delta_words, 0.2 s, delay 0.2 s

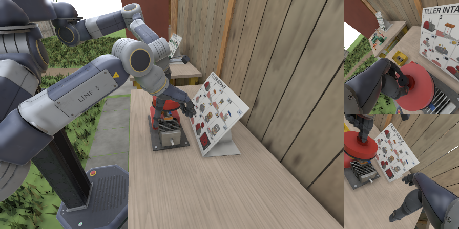R 2 285 406, 0 100 1, 80 0 60, 96, tips 15 -12 123, 21 106 124, 4 107 126, -13 107 122, -28 105 102. L -22 325 711, 0 100 0, -8 0 -100, 20, tips 14 -22 124, 15 -70 126, 6 -43 74, -9 -40 66, -22 -39 60. Base. Camera 606, 1 56 83, 100 -1 0

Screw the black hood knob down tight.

R left 1 away 1t501500500i500500501m500501499r500500500l500500500 L up 1 cw 41 close 18t502485497i502515496m500500497r500500497l501500497 B500500500
